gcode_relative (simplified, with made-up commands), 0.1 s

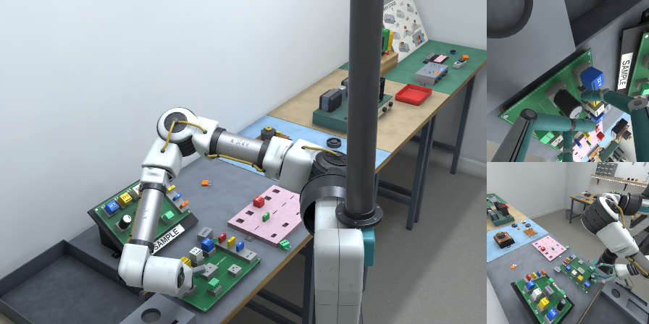R 401 -216 60, 3 -70 -71, 4 -71 70, 49, tips 0 35 176, 25 14 200, -25 14 200. Base. Camera 99 893 1118, 11 -85 -52, -99 -12 -2

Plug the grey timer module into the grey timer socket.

G91 G1 X0.5 Y-9.8 Z8.8 A0.7 B-0.1 C-1.0 S49.4
